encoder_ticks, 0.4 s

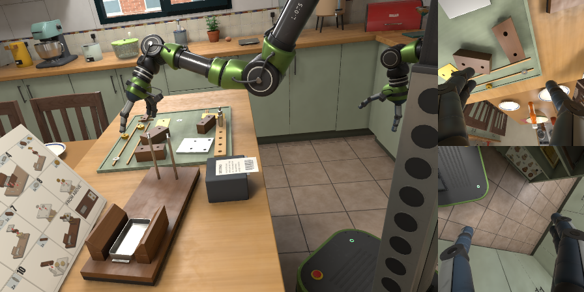R joints 3 -53 126 0 -88 0, 151 -224 856, 42 -2 -91, 91 -4 42, 126, tips 0 -75 146, 12 74 147, -12 74 147. L joints 28 22 87 -38 -85 -95, 576 561 1012, 30 14 -94, -36 93 2, 120, tips 0 69 145, 12 -68 146, -12 -67 146. Torso joints 738. Base. Camera -347 909 1386, 72 -51 -47, -63 -77 -11
2078,1448,3482,2048,1041,2050,126,0,-75,146,12,74,147,-12,74,147,2370,2302,3032,1611,1082,964,120,0,69,145,12,-68,146,-12,-67,146,738,0,0,2048

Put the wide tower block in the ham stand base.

2076,1447,3483,2049,1042,2052,126,0,-75,146,12,74,147,-12,74,147,2252,2295,2934,1591,1175,1115,119,0,70,145,12,-68,146,-12,-67,146,738,0,0,2048
